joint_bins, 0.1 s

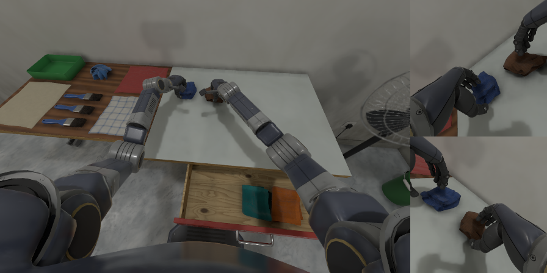R joints -2 57 -49 40 16 -34 35, 741 15 865, 29 15 -94, 93 17 32, 49, tips 14 15 124, 21 79 125, 4 79 125, -12 80 121, -28 82 110. L joints 14 49 -22 46 35 -40 -17, 751 187 868, 29 -16 -94, -93 18 -31, 54, tips 15 -12 124, 21 -81 125, 4 -82 125, -12 -82 122, -27 -84 109. Torso joints 585. Base. Head 5 57. Camera 105 7 1432, 54 5 -84, 9 -100 0

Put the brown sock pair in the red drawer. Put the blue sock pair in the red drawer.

120 135 130 111 134 131 125 132 128 128 128 128 128 128 128 128 128 128 128 128 128 128 128 124 135 128 114 130 131 126 143 128 128 128 128 128 128 128 128 128 128 128 128 128 128 128 128 128 128 128 128 128
